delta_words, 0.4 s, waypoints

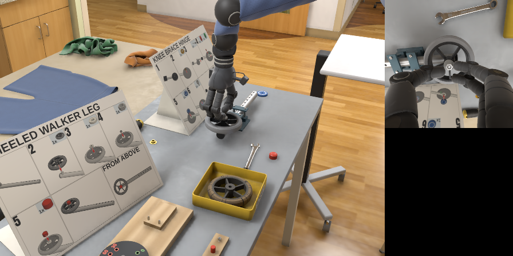R 102 666 1205, 1 100 -1, -57 -1 -82, 14, tips 0 -19 158, 15 18 161, -15 17 160. Base. Camera 1585, 0 51 86, 100 -1 0

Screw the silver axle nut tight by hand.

R left 2 near 5 ccw 47 close 1t500500500i500500500m500500500 B499500500
